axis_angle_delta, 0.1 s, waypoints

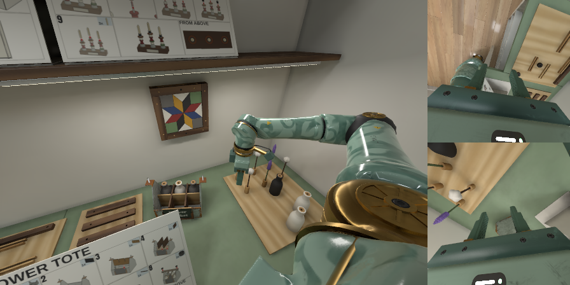R 346 -407 1030, 1 0 -100, -58 81 -1, 49. L 450 477 1059, 0 0 -100, 96 -29 0, 50. Base. Head -42 34. Camera 110 -59 1463, 62 -55 -56, -67 -74 0

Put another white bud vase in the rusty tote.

right position: -8.9 -4.7 -2.4; rotation: 0.00 0.05 1.00 5.6
left position: -0.1 0.0 0.0; rotation: 1.00 0.05 -0.03 0.1
base: 0.0 0.0 0.1
head: 0.1 0.0
